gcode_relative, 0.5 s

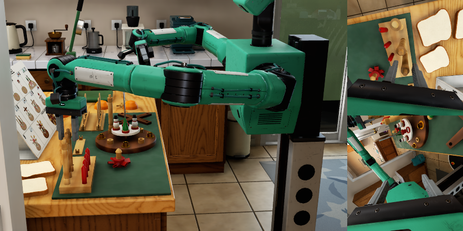R 454 -253 238, -16 90 -41, -15 -44 -89, 80. L 715 288 145, 0 0 -100, 94 -35 0, 34. Base. Camera 529 1628 632, -9 -95 -30, -100 10 1

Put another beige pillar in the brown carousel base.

T2 G91 G1 X-0.4 Y0.3 Z4.6 A0.1 B-0.4 C0.0 S8.1
